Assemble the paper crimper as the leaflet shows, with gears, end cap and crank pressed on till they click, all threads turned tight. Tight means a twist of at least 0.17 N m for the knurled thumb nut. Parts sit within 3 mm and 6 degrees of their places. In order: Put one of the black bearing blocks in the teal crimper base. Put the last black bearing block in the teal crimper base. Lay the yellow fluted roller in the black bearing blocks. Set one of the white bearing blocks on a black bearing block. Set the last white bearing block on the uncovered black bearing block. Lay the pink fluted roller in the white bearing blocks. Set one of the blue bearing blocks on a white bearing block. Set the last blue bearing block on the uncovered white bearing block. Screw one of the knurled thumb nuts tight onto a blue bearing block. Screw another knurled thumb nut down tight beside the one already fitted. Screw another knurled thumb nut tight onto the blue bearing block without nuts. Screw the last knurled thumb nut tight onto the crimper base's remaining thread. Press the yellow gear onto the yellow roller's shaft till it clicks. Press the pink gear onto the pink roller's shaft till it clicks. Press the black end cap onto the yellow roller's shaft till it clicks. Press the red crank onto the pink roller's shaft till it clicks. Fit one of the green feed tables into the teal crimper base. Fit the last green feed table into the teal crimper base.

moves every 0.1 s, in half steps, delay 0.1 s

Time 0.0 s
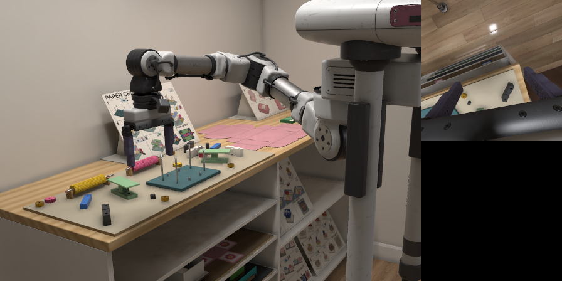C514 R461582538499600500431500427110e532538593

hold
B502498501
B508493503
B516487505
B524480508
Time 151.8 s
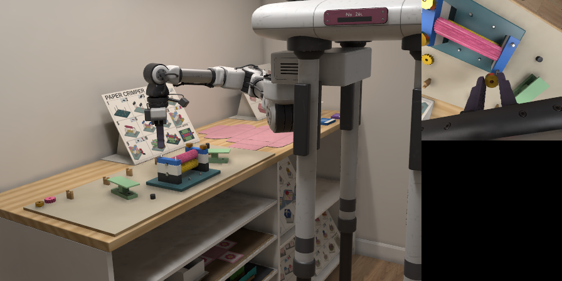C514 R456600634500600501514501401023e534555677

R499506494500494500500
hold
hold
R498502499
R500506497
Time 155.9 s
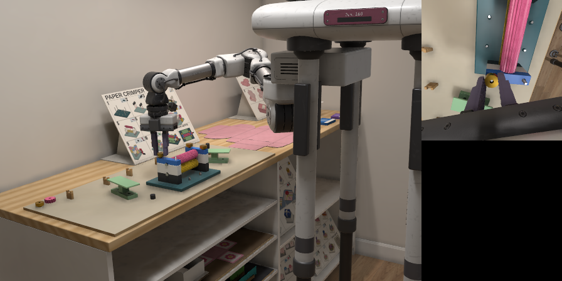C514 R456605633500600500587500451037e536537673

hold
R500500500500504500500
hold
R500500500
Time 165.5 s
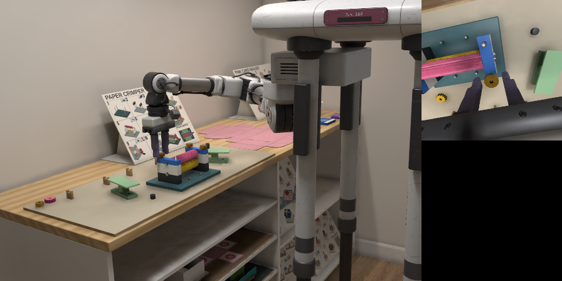C514 R456605633500600501465501406037e533558677

R500500500498390499500
R500500500500430500500
hold
R500500500500496500500
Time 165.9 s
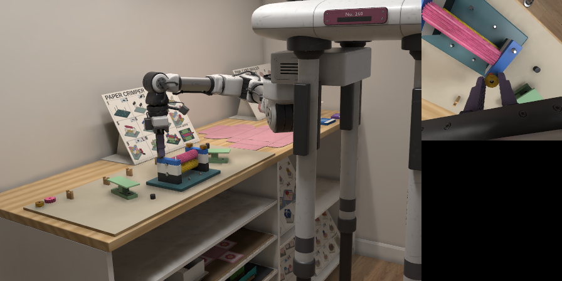C514 R456605633500600500527500404024e533560678

hold
hold
hold
R500500500500546500500
R500500500500594500500
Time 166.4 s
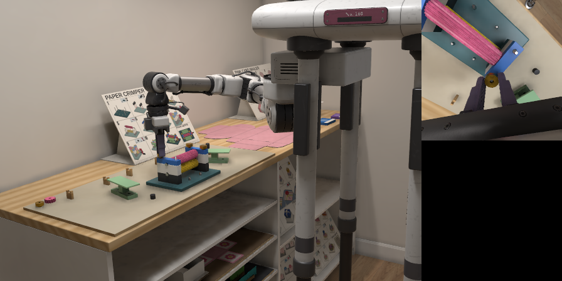C514 R456605633500600500505500400024e533559678

R500500500500612500500
R500500500500612500500
R500500500502612501500
R500500500503612500500
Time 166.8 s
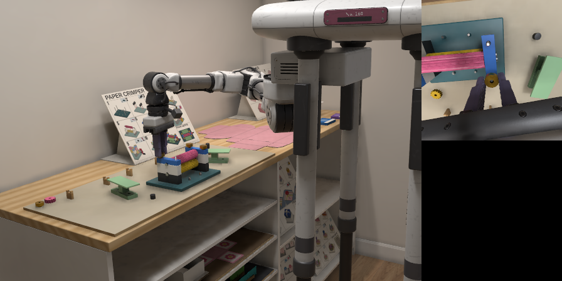C514 R456605633499600500438500422024e534555677

R500500500501614498500
R500500500500614500500
R500500500500612500500
R500500500500612500500
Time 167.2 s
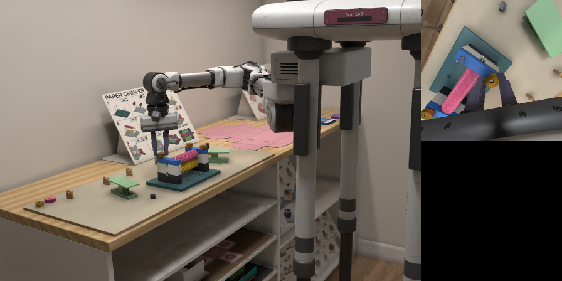C514 R456605633500600500400500505023e534550676

R500500500500614500500
R500500500500614500500e502476494
R500500500501612498500
R500500500501612498500
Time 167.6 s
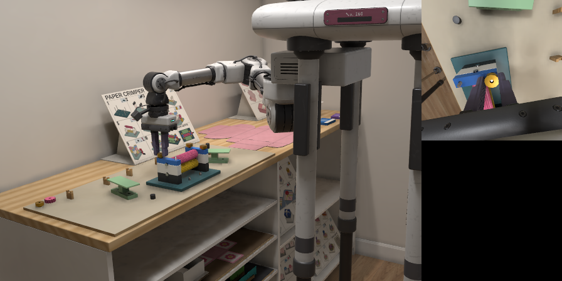C514 R456605633500600500429500570024e535544675

R500500500500612500500
R500500500502614501500
R500500500503614500500e501472491
R500500500501612498500e497502500
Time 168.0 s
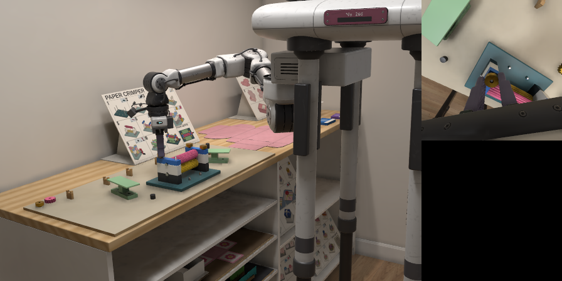C514 R456605633500600501505499600023e536538673

R500500500500612500500e499504502
R500500500502612501500e501494498
R500500500502612501500e499506502
R500500500500614500500
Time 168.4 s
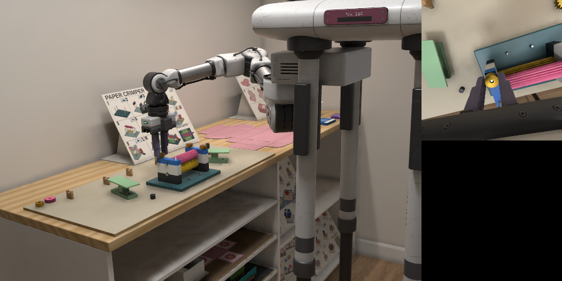C514 R456605633500600501577500564023e536539674

R500500500500614500500e498500499
R500500500501612498500e497506500
R500500500501612498500
R500500500500610500513
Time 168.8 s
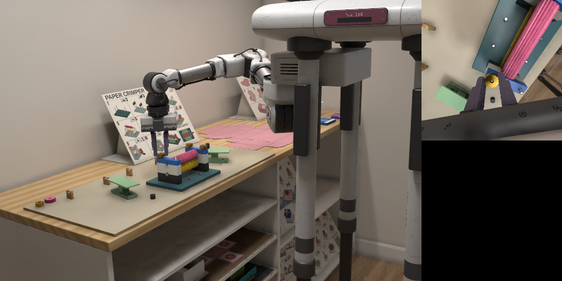C514 R456605633500600501599500485023e536538673

R500500500500590500500e501476491
R500500500500566500500
R500500500500536500500
hold
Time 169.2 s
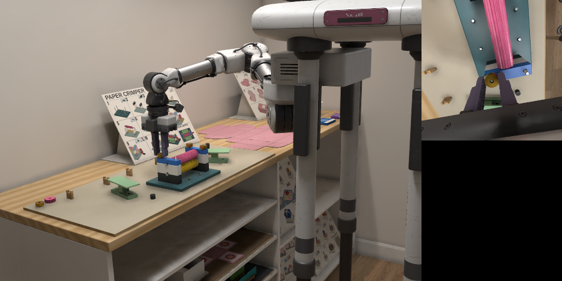C514 R456605633500600500579501439023e536533672

R500500500501502498500
hold
R500500500500500500500
hold
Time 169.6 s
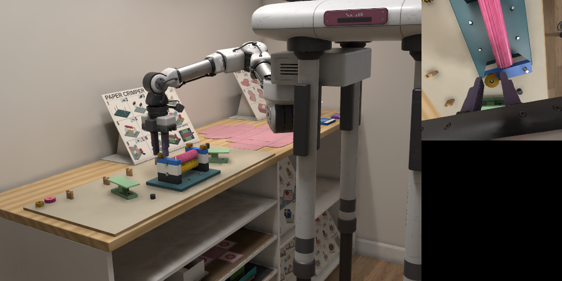C514 R456605633500600501579501438036e536533672

hold
R500500500500452500500
R500500500500404500500
R500502500498384499500
